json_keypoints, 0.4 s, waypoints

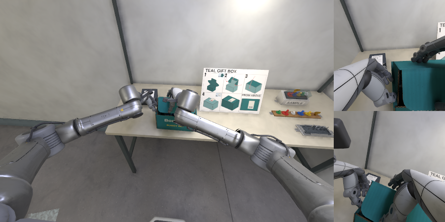R 696 44 1022, 22 35 -91, 97 1 24, 86, tips 10 -1 134, 25 101 136, 6 101 135, -11 101 131. L 702 127 968, 3 -50 -87, -96 -26 12, 29, tips 15 -28 134, 25 -73 135, 7 -74 135, -12 -75 131. Base. Head 5 46. Camera 134 7 1537, 69 6 -72, 9 -100 0
{"right": {"points": [669.3, 2.3, 1131.2, 644.1, 43.0, 1009.0, 747.5, 44.4, 1034.5], "thumb": [10.1, -1.4, 133.8], "index": [24.7, 101.4, 135.5], "middle": [6.3, 101.2, 135.5], "ring": [-11.3, 101.3, 131.3]}, "left": {"points": [699.3, 187.1, 1072.1, 678.6, 121.0, 971.1, 726.1, 133.7, 965.2], "thumb": [14.9, -28.0, 133.9], "index": [25.0, -73.4, 135.4], "middle": [6.7, -74.0, 135.5], "ring": [-11.6, -74.6, 131.1]}, "base": [0.0, 0.0, 0.000], "head": [0.087, 0.800]}

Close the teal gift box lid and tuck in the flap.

{"right": {"points": [698.0, 3.0, 1116.9, 671.0, 43.5, 997.0, 766.6, 45.0, 1015.4], "thumb": [10.0, 6.9, 134.9], "index": [24.7, 97.4, 136.5], "middle": [6.3, 99.2, 135.5], "ring": [-11.3, 96.5, 131.3]}, "left": {"points": [698.1, 187.4, 1064.9, 677.1, 120.8, 964.0, 726.3, 134.2, 958.0], "thumb": [15.0, -26.9, 134.0], "index": [25.0, -73.3, 135.5], "middle": [6.7, -74.2, 135.5]}, "base": [-0.1, -0.3, 0.001]}
